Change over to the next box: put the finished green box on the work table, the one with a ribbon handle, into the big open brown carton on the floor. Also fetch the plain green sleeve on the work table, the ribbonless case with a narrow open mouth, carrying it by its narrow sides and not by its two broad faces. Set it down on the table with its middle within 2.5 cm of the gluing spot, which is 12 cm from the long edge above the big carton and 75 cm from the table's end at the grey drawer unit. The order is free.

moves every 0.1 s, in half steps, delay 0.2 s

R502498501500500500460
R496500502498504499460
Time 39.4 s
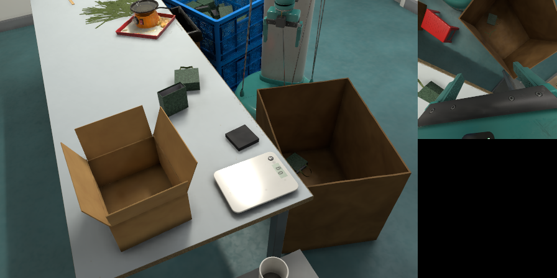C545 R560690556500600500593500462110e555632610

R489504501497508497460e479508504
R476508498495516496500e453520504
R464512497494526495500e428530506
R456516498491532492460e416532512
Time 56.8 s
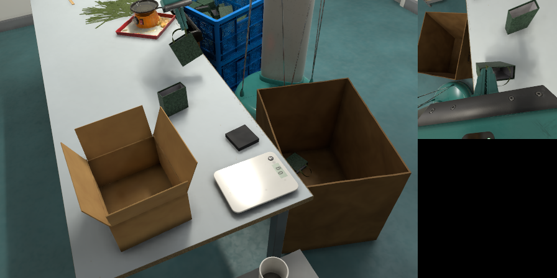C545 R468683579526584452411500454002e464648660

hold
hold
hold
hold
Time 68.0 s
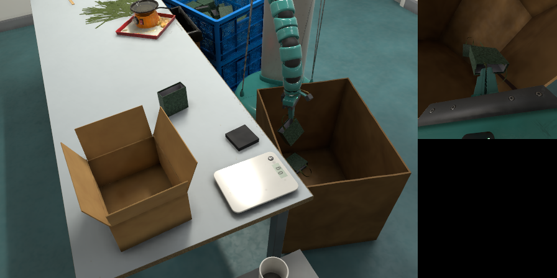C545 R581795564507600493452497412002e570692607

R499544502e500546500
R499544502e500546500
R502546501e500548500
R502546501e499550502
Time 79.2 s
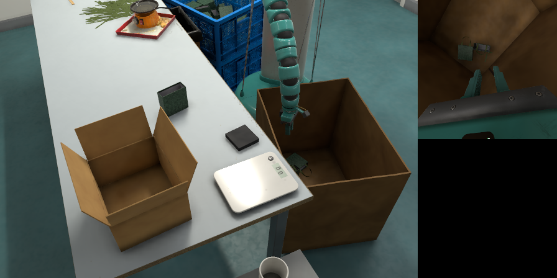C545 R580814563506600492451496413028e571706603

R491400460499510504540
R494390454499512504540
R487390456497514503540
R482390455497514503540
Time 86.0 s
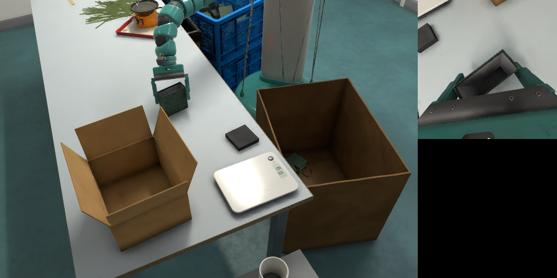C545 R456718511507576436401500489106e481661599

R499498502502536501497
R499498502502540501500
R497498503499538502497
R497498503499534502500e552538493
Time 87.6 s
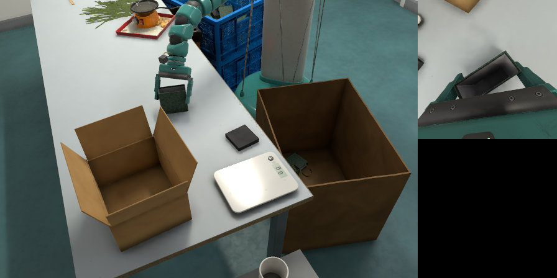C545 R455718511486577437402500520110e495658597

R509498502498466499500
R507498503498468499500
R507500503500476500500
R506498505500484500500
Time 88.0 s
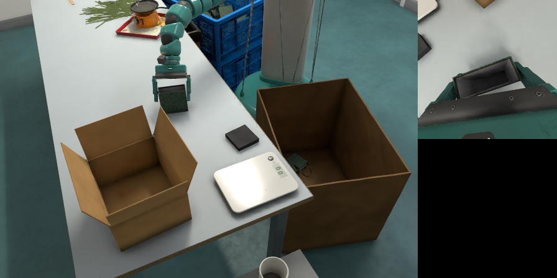C545 R456718511502577436400499497110e486662599

R506498505500490497500
hold
hold
hold
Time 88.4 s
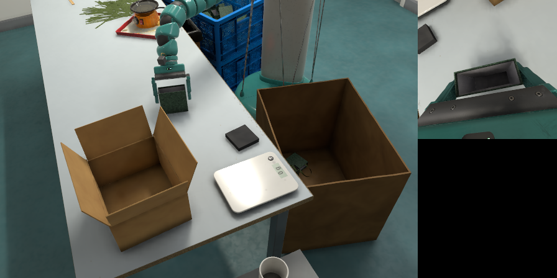C545 R456718512507577436401500489110e482662600

hold
R503498503499500502494
hold
hold
R502498501500500500494
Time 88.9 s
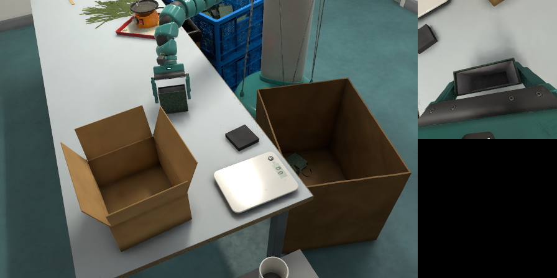C545 R457718512507576436401500489104e482663600

R502498501
R502498501500500500494
hold
R503498503500500500494
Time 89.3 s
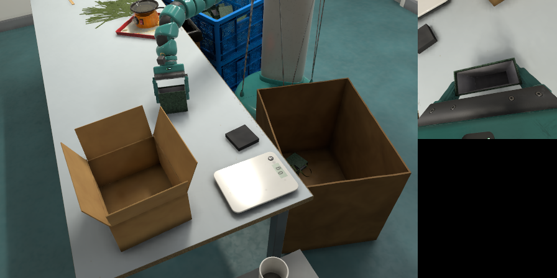C545 R456718512507576436401500489099e482662600

R503490503e498498499
R503478503e500490497
R501466508e503488500
R500458523e508496509
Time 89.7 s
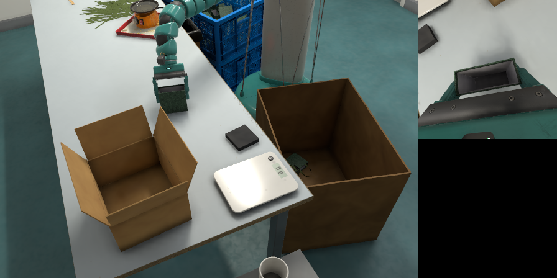C545 R456716512507576436401500489098e482662600

R501462531e507508516
R500468528
R501482521
hold
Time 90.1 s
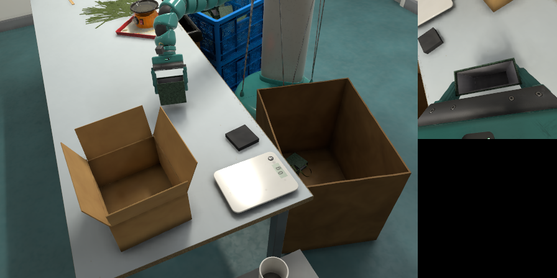C545 R456708517507576436401500489098e484663604

R503498503
hold
hold
R507498516
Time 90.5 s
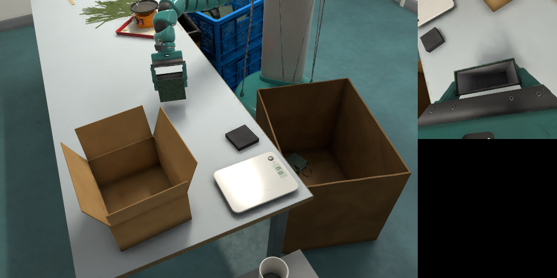C545 R455708518508576436401500489098e484663604

R511498537500498500500
R514498562500494500500
R517502581500492500500
R523500590500490500500e485544580
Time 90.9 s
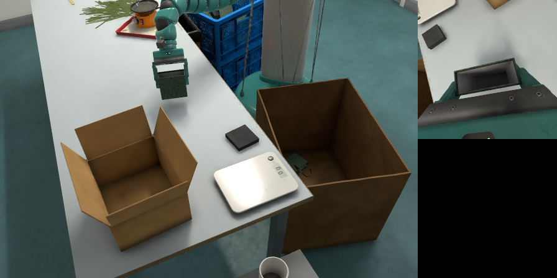C545 R457708525508576436401500487098e485669610

R523500593501490498500e474536590
R523500590501490498500e456534593
R520498583501490498500e440534593
R522502582501490498500e439530589
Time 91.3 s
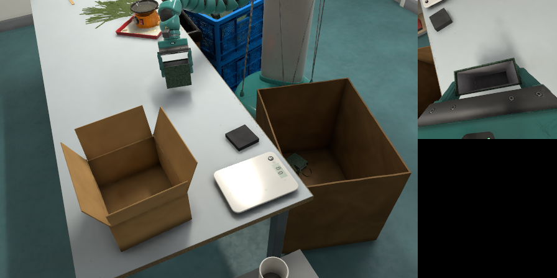C545 R461708544511576436402499482098e480678630

R523504590501488496500e440524593
R526508595501488496500e445522597
R521524579e456536580
R514540552501494498500e473546550
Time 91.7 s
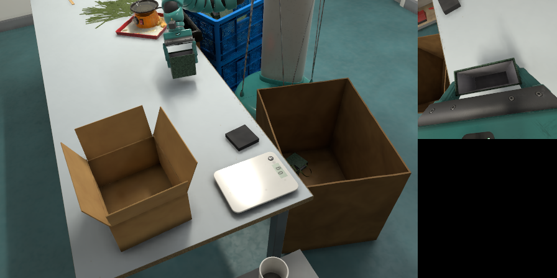C545 R466709561515577438403499475098e468683650

R507538523e487546520
R504526508500498497512
R503512503
hold
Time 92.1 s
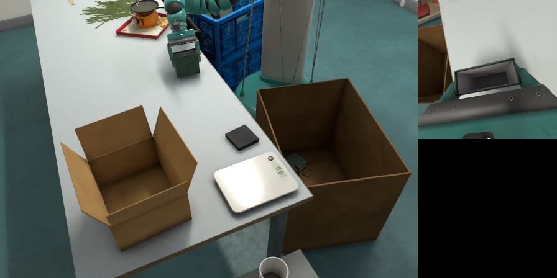C545 R468717568518577438404500473098e465691657

hold
R502500501
R502500501
hold
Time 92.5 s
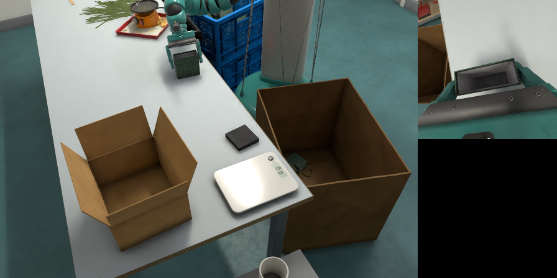C545 R467718568518577438404501473110e465692657

hold
R498488509
R496476517
R493462531
R491448539
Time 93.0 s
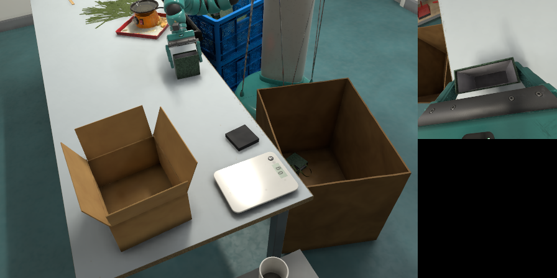C545 R467716570518577438404500473110e464691658

R487436548
R484430552e467468532
R487436551500498500500
R488442544
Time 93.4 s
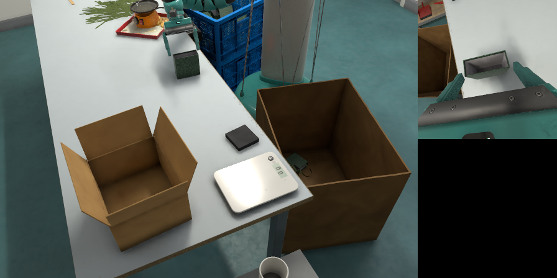C545 R464704580517577438404500473110e459684665

R492456532
R495470522
R500486513
hold
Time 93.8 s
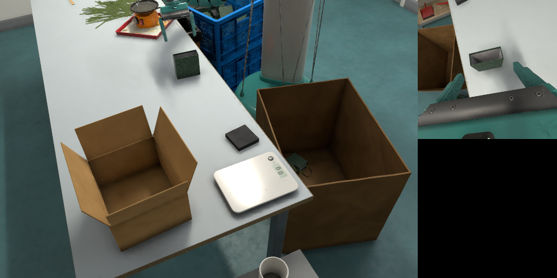C545 R462695587518577438404500472110e455678670

hold
hold
hold
hold
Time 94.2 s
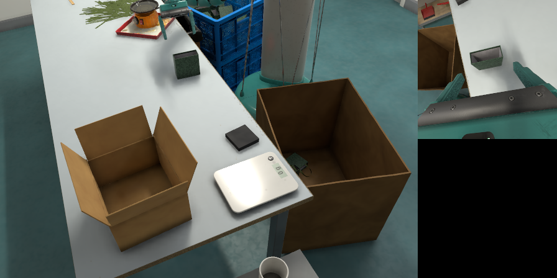C545 R462694587518577439404500472110e454678670

hold
hold
hold
hold
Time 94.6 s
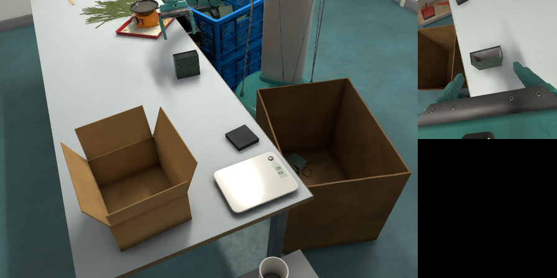C545 R462694587518577438404500472110e454678670

hold
hold
hold
hold
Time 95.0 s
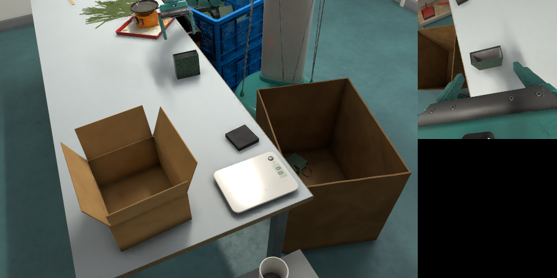C545 R462694587518577438404500472110e454678670

done
